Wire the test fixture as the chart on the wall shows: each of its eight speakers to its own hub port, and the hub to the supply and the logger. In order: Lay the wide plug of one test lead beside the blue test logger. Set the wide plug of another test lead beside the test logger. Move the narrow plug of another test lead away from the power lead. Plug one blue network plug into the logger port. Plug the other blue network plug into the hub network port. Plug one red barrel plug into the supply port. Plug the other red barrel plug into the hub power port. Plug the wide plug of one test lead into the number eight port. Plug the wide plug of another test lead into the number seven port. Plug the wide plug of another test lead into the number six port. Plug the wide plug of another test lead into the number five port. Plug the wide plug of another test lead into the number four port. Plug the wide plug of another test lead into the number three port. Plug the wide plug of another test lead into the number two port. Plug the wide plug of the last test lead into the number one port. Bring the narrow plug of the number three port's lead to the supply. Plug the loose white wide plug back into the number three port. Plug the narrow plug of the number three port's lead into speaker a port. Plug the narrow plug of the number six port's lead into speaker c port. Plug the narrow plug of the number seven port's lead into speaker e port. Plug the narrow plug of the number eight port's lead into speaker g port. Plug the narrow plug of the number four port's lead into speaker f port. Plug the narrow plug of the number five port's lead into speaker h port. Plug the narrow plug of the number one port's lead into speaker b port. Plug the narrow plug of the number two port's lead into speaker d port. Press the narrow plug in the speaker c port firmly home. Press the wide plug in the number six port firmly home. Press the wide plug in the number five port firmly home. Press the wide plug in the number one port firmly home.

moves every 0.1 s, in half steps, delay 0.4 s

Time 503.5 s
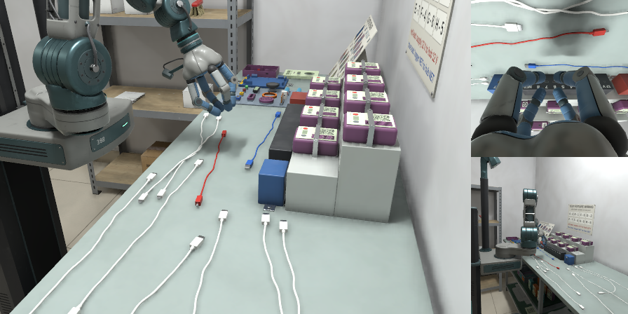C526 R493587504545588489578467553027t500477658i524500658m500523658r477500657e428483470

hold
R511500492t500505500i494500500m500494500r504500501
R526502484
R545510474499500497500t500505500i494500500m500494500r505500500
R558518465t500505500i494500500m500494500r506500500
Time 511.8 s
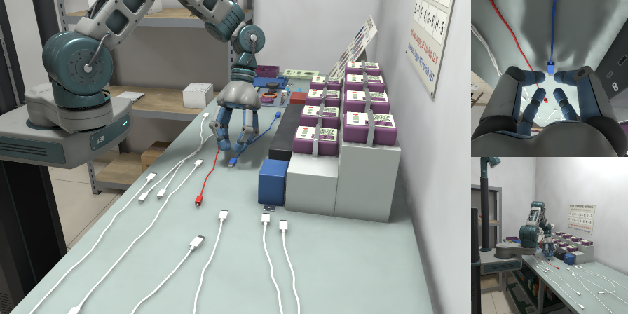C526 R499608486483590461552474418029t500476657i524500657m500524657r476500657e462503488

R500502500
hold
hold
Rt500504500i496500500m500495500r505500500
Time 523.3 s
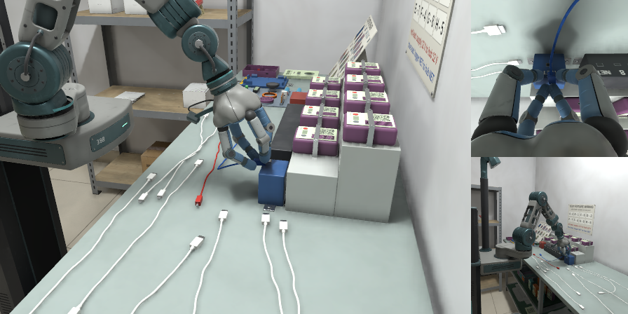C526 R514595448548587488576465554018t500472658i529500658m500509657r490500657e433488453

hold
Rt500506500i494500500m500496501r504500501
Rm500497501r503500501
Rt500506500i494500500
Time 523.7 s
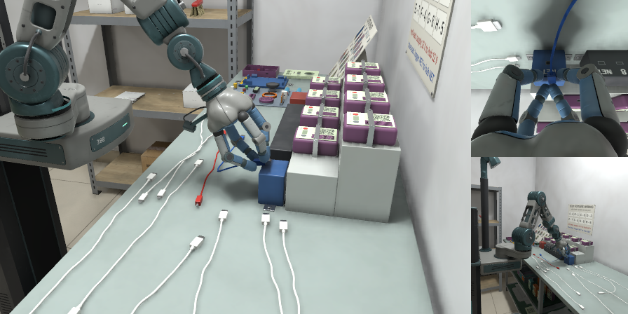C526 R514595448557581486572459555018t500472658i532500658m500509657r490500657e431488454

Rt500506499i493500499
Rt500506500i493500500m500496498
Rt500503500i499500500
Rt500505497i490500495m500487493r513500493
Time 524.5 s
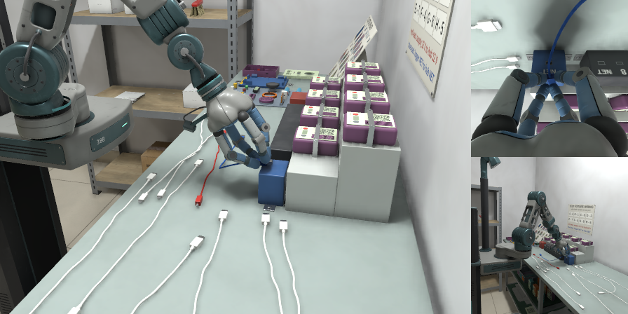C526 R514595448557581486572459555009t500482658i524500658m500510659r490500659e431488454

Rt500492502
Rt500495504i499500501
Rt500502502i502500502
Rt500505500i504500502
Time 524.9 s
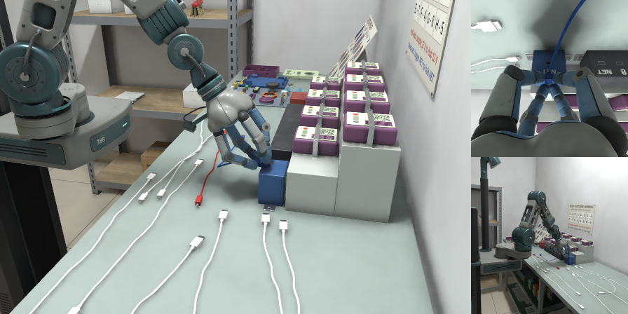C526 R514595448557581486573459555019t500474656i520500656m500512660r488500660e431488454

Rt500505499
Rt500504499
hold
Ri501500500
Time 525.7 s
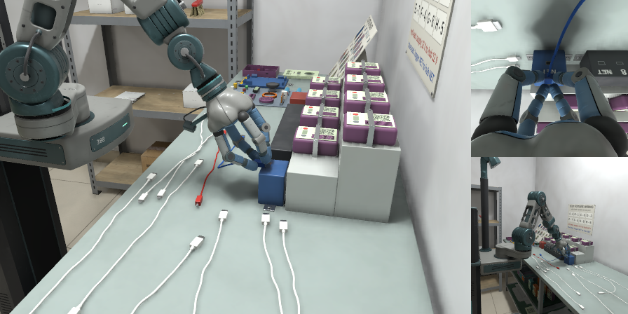C526 R514595448557581486573459555018t500475658i522500658m500512660r487500660e431488454

Rt500508495i489500493m500483490r516500490
Rt500513492i480500488m500475484r524500484
Rt500516492i477500486m500472481r528500481
Ri478500488r527500482
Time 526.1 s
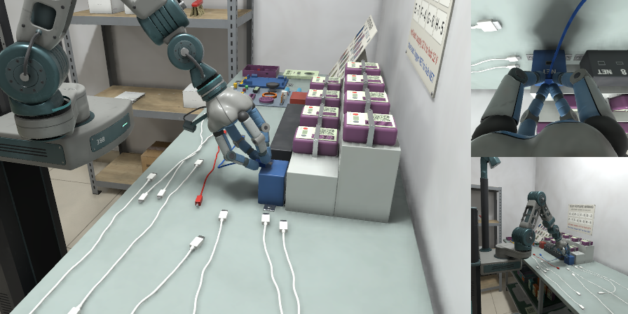C526 R514595448557581486573459555014t500477659i520500659m500510660r489500660e431488454

Rt500514493
R496500500
R493498501
R487494503
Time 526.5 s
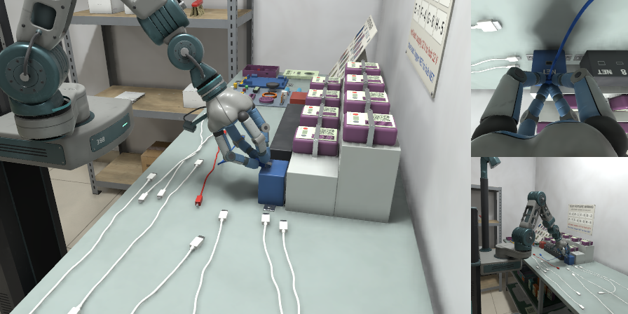C526 R514595448557581486573459555010t500479656i518500656m500508659r491500658e431488454

R484492505
R479492505
R478494504
R482496504
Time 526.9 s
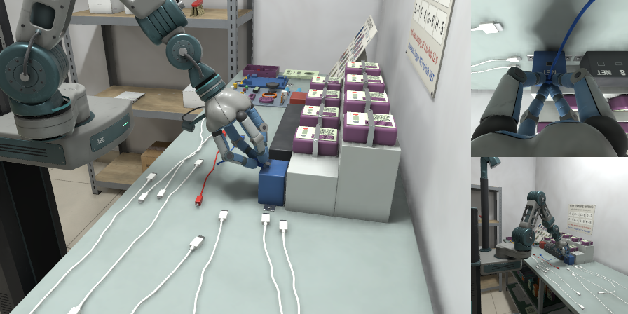C526 R513595448557581486573459555010t500479656i518500656m500508659r491500658e430487454

R489498503
R495498502
hold
hold
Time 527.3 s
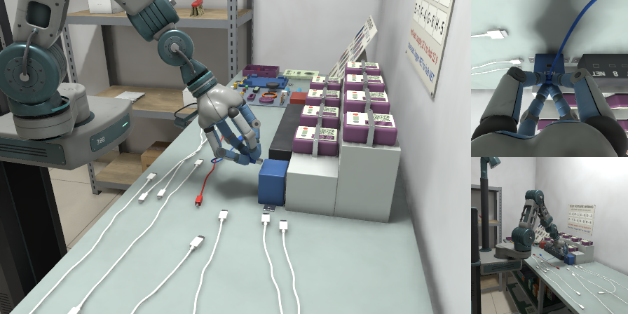C526 R508593450557581486572459555010t500479656i518500656m500508659r491500658e425486454

hold
Rt500511495m500504500r496500500
hold
Rm500504500r496500500
Rt500512495i480500489m500510504r490500504
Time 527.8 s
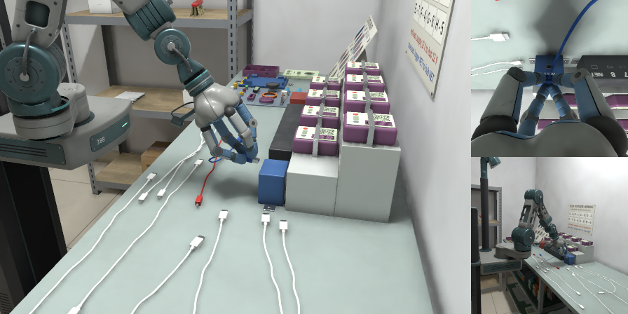C526 R508593450557581486573459555010t500479656i518500656m500508659r491500658e425485454

Rm500510504r490500504
Ri482500489m500510503r490500503
Ri483500490m500510503r490500503
Rt500514494m500510503r490500503
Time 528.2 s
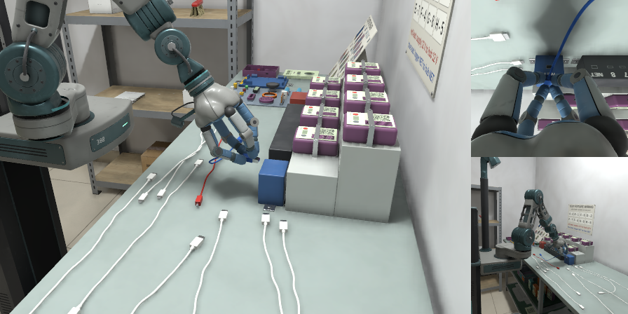C526 R508593450557581486573459555018t500478657i516500656m500514660r485500660e425485454

Ri484500491m500510502r490500502
Rm500511502r489500502
Ri485499492m500511502r489500502
hold
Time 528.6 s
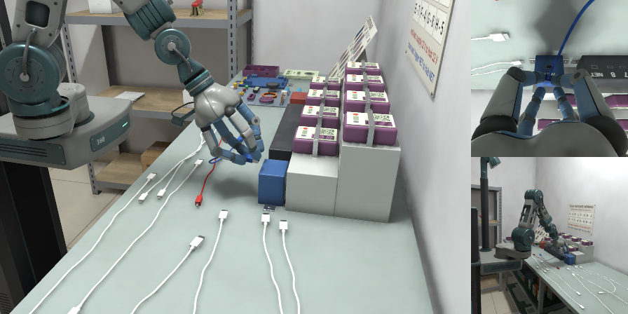C526 R508593450557581486573459555031t500477657i515500655m500527664r472500664e425485454

hold
R493502501
R485502503
R477508506499502497500e487500504
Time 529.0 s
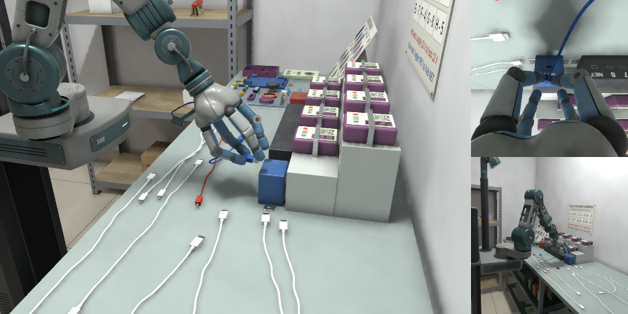C526 R508593450557581486573459555043t500477657i516500655m500539666r460500666e425485454

R471514508500502496500e486508506
R469526509499502493500e494514512
R470536510498504490500e509518522
R477542506497506489500e514528530
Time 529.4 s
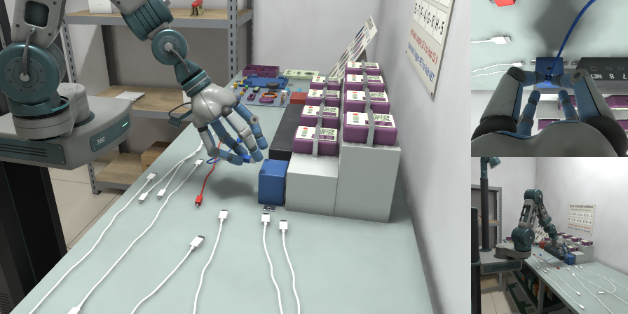C526 R506593450557581486572459555044t500477657i516500655m500541667r458500667e424485454

R482540504497506489500e515532532
R487530504497504492500e513528527
R493520505498500495500e509520518
R497510501499500497500
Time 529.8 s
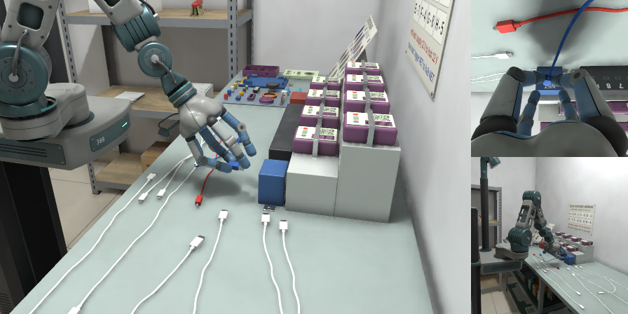C526 R499601452562577483571455553045t500477657i516500655m500541667r458500667e424489458

R496504498
R500500500
hold
Rm500504499r496500499
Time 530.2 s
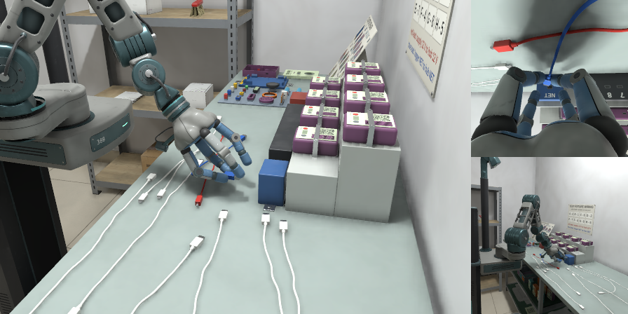C526 R497606453565573480570452553045t500477657i516500655m500541667r458500667e426493463

hold
Rm500504499r496500499
Rm500504499r493500500
Rm500504499r492500500
Rm500504499r492500500
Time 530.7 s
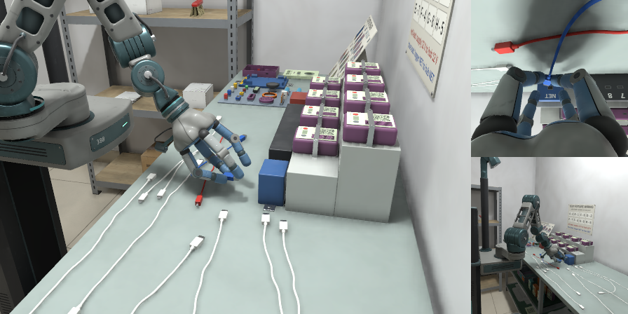C526 R497606453565573480570452553046t500477657i516500655m500543666r456500666e426493463

Rm500504499r493500499
Rm500505499r494500499
hold
hold
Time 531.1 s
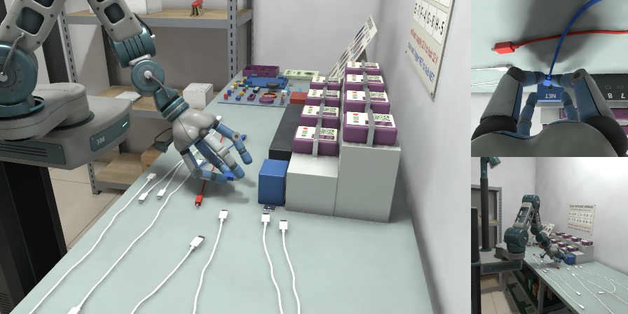C526 R497606453565574480570452553051t500477657i516500655m500547665r449500666e426493463

Rm500504499r495500499
Rm500507499r492500499
Rm500508499r492500499
Rm500508499r492500499
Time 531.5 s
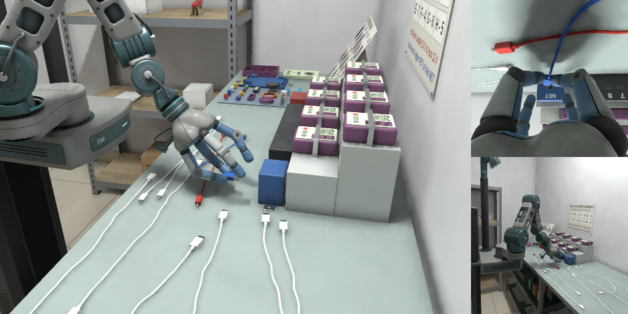C526 R497606453565574480570452553056t500477657i516500655m500552664r442500665e426493463

Rm500508499r492500499
Rm500508499r493500498
Rm500508499r494500498
hold
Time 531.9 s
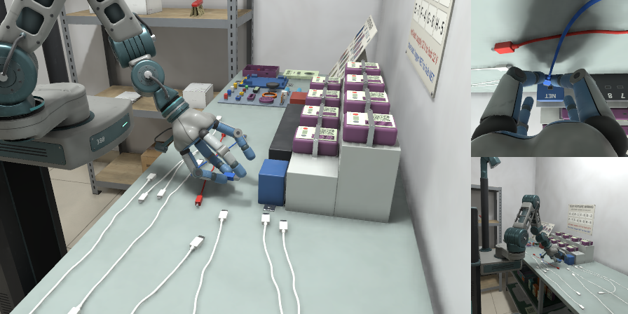C526 R497606453565574480570452553063t500477657i516500655m500559663r435500664e426493463

hold
Rm500506498r492500498
Rm500506498r492500498
Rm500506498r492500498
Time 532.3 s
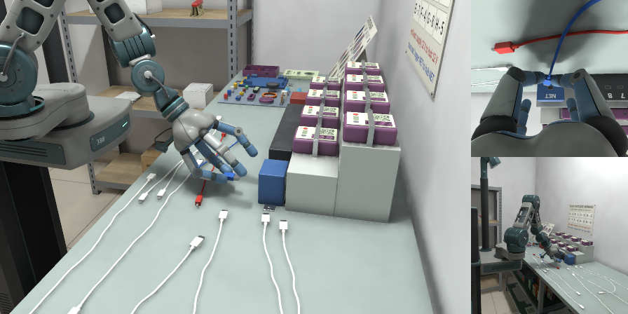C526 R497606453565574480570452553073t500477657i516500655m500569662r426500662e426493463

Rm500507498r493500498
Rm500507498r494500498
Rm500506498r496500498
hold
hold
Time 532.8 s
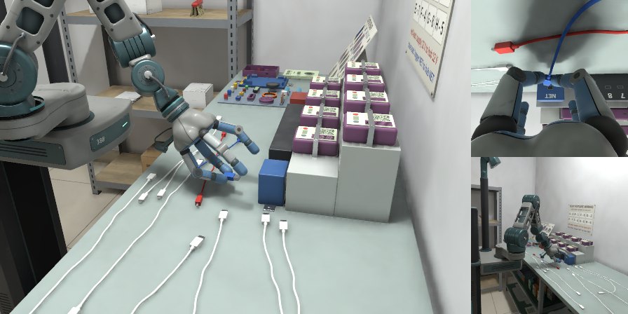C526 R497606453565574480570452553080t500477657i516500655m500576660r418500660e426493463

hold
R507502499496496500500
R514502498491494500500
R524504497486490502500
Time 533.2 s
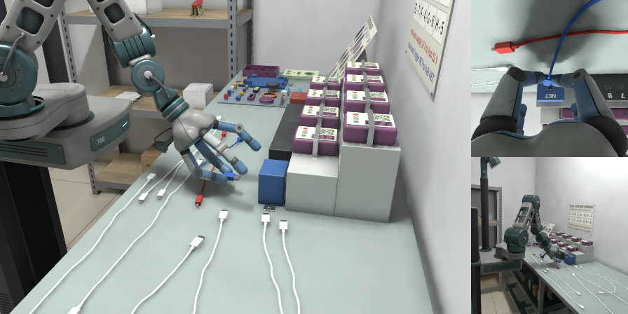C526 R497606453565574480570452553086t500477657i516500655m500583658r413500658e426493463

R531504496483486503500
R531504496484486501500
R527504496487488500500
R517502497
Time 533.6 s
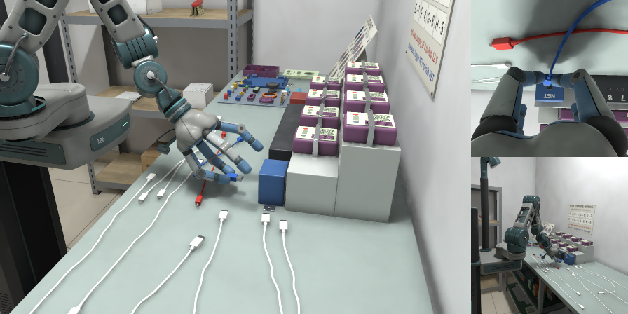C526 R500606452565573479568456559087t500477657i516500655m500583658r413500658e428495463

R508500497
R503500499498500499500
hold
R502500501
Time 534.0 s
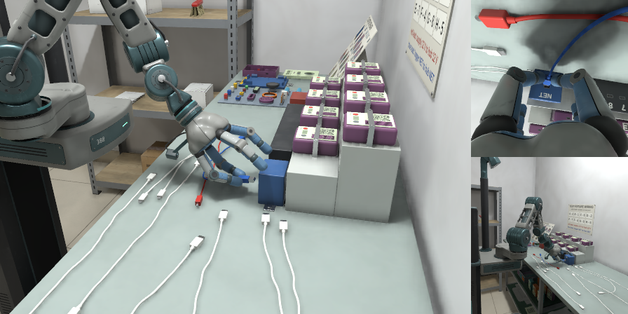C526 R505607451567571478563462568087t500477657i516500655m500583658r413500658e433496464

hold
hold
R503500499
R505500498
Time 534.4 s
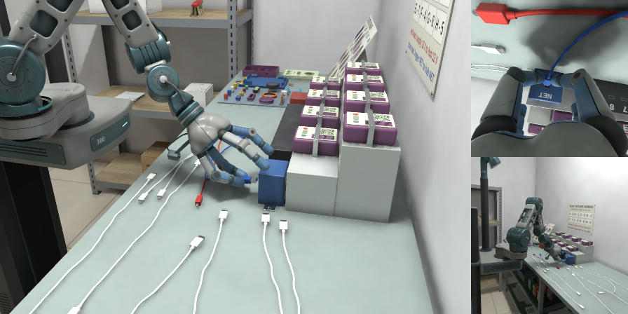C526 R506607451567571477563463568087t500477657i516500655m500583658r413500658e434497464

R507500499
R507498499
R508498497
R508500497
hold
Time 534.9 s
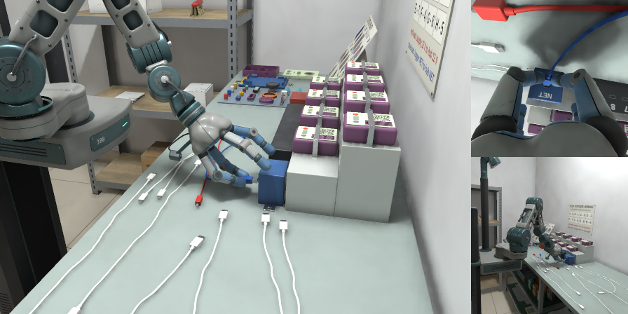C526 R507607451567571477563463568087t500477657i516500655m500583658r413500658e434497464

hold
R503498499
R505498498
R508496497
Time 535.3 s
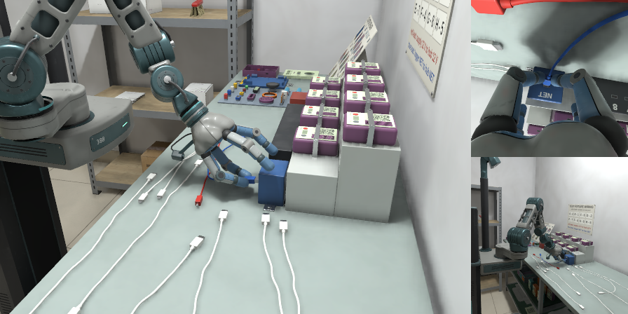C526 R508607451567571477563463568087t500477657i516500655m500583658r413500658e435497464

R511494497
R515494497
R518494496
R521496495
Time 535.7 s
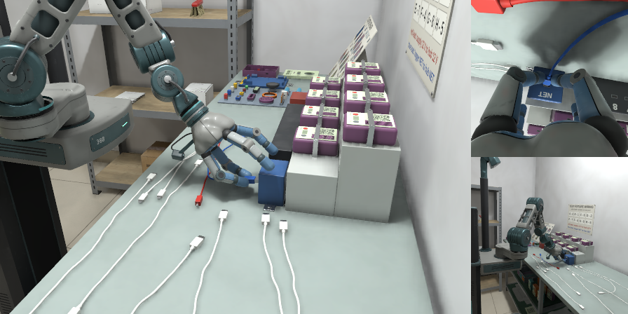C526 R508607451567571477563463568087t500477657i516500656m500583658r413500658e435497463

R518500496
R513500497
R514498498501498498500
hold
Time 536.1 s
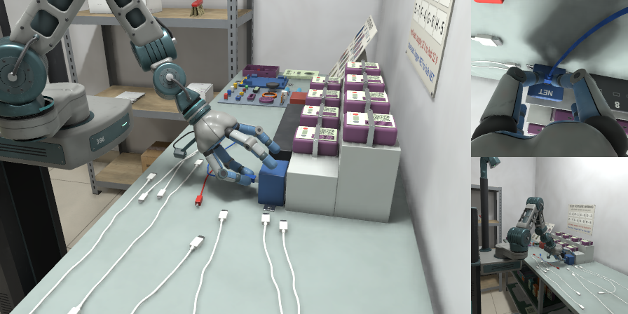C526 R510606450566571477563463568087t500477658i516500655m500583658r413500658e435497463

hold
hold
hold
R510500498
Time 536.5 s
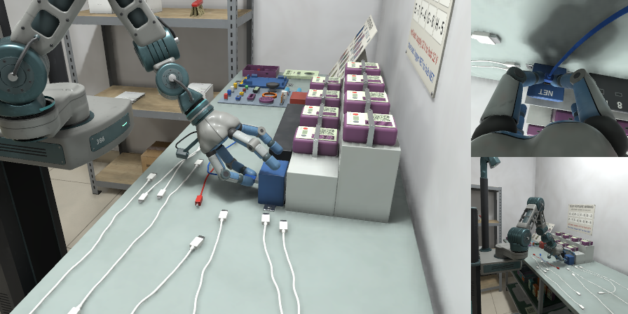C526 R511606450566572478563463568087t500477658i515500655m500583658r413500658e436497462

R507500499
hold
R505500498
R503500499
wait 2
R499500502
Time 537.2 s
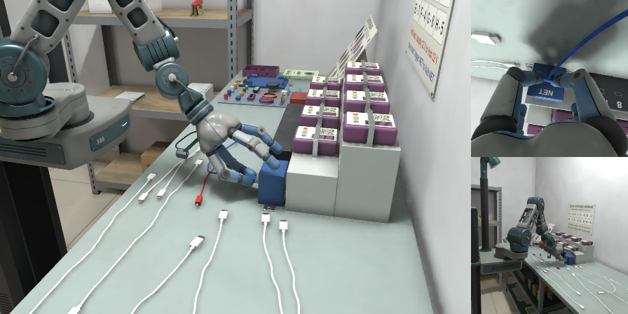C526 R511606450566571478563463568087t500477658i515500655m500583658r413500658e435496462

R495500502
R487500504
R478500504
R472500506
